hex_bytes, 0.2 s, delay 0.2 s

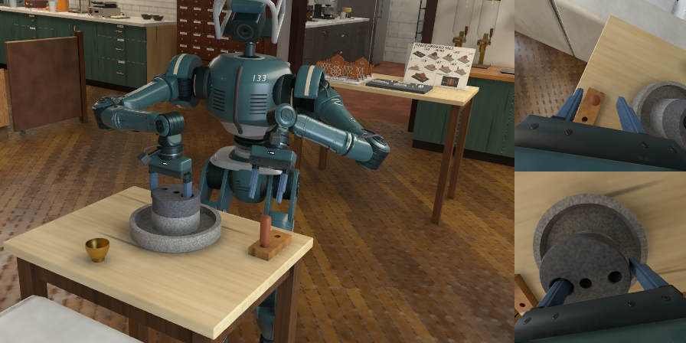R -208 577 1357, 0 100 0, -87 0 50, 100. L 48 513 1249, -15 88 -46, -95 0 32, 61. Base. Camera 676, 2 34 94, 100 -5 0

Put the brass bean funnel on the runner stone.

82580468980C81E7E51E880080080080080080072C800800800
